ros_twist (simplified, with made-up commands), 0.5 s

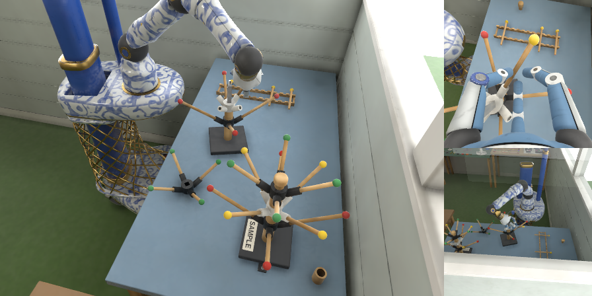R 494 -175 235, 1 70 -72, 88 -35 -32, 20, tips 0 -18 147, 15 9 147, -15 9 146. Base. Camera 469 -1070 819, -4 70 -71, 100 7 1

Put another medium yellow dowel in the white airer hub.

twist: {linear: {x: 0.048, y: 0.041, z: 0.084}, angular: {x: -0.19, y: -0.03, z: 0.05}}
gripper: {position: 0.020}
thumb: {thumb_x: 0.000, thumb_y: 0.000, thumb_z: 0.000}
index: {index_x: 0.000, index_y: 0.000, index_z: 0.000}
middle: {middle_x: 0.000, middle_y: 0.000, middle_z: 0.000}
cmd_vel: {linear: {x: 0.000, y: 0.000}, angular: {z: 0.000}}
